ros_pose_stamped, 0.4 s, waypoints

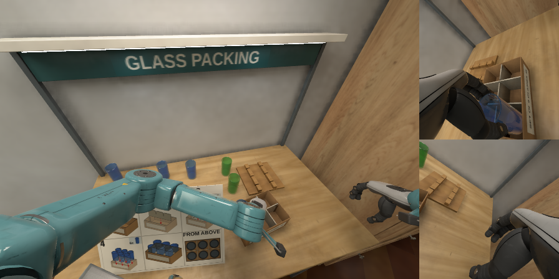R 466 -373 228, 0 0 -100, 98 17 0, 58, tips 15 10 124, 22 84 126, 4 83 125. L 376 -61 128, 0 0 -100, -97 25 0, 47, tips 16 -15 125, 21 -77 125, 4 -77 125. Base. Camera 109 25 684, 75 22 -63, 28 -96 0
right_pose: {position: {x: 0.4658, y: -0.3725, z: 0.2283}, orientation: {x: -0.643, y: -0.766, z: 0.000, w: 0.001}}
right_gripper: {position: 0.0584}
right_thumb: {thumb_x: 0.0152, thumb_y: 0.0101, thumb_z: 0.1244}
right_index: {index_x: 0.0216, index_y: 0.0836, index_z: 0.1258}
right_middle: {middle_x: 0.0042, middle_y: 0.0833, middle_z: 0.1254}
left_pose: {position: {x: 0.3758, y: -0.0607, z: 0.1281}, orientation: {x: 0.614, y: -0.789, z: 0.000, w: 0.003}}
left_gripper: {position: 0.0474}
left_thumb: {thumb_x: 0.0156, thumb_y: -0.0147, thumb_z: 0.1246}
left_index: {index_x: 0.0210, index_y: -0.0772, index_z: 0.1255}
left_middle: {middle_x: 0.0037, middle_y: -0.0772, middle_z: 0.1251}
base: {forward: 0.0000, left: 0.0000, turn_left: 0.000}

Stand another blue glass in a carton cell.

right_pose: {position: {x: 0.4658, y: -0.3726, z: 0.2283}, orientation: {x: -0.642, y: -0.766, z: -0.001, w: 0.001}}
right_thumb: {thumb_x: 0.0152, thumb_y: 0.0099, thumb_z: 0.1244}
right_index: {index_x: 0.0215, index_y: 0.0840, index_z: 0.1258}
right_middle: {middle_x: 0.0042, middle_y: 0.0835, middle_z: 0.1254}
left_pose: {position: {x: 0.3765, y: -0.0612, z: 0.0978}, orientation: {x: 0.614, y: -0.790, z: 0.001, w: 0.001}}
left_gripper: {position: 0.0338}
left_thumb: {thumb_x: 0.0156, thumb_y: -0.0162, thumb_z: 0.1246}
left_index: {index_x: 0.0210, index_y: -0.0767, index_z: 0.1255}
base: {forward: 0.0001, left: -0.0001, turn_left: 0.000}
